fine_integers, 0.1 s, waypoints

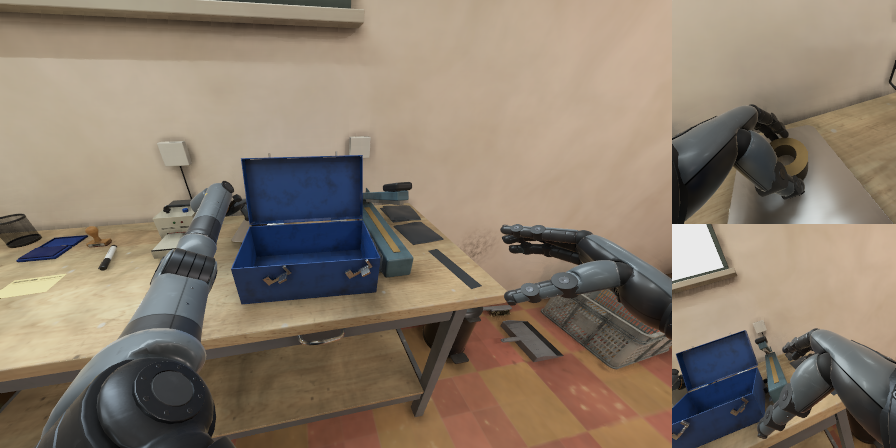R 487 -13 1138, 1 88 -47, 95 14 27, 96, tips 17 -13 122, 29 106 123, 6 107 125, -18 107 121. L 597 761 925, 48 -29 -83, -73 -65 -19, 66, tips 17 -5 124, 27 -86 125, 6 -89 125, -16 -81 121. Camera 124 52 1349, 71 50 -49, 58 -82 0
48675,-1293,113790,-13416,-18336,-11121,9600,1684,-1268,12194,2906,10595,12350,560,10699,12461,-1797,10678,12108,59668,76111,92474,26555,-12781,8972,6636,1714,-463,12380,2709,-8559,12481,560,-8939,12521,-1561,-8061,12065

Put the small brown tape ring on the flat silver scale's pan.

48680,-1274,113790,-13416,-18337,-11122,9600,1682,-1267,12195,2905,10593,12350,560,10697,12462,-1797,10676,12109,59579,76267,92839,26505,-12788,9067,6949,1712,-271,12380,2708,-8752,12481,560,-9131,12521,-1561,-8307,12066
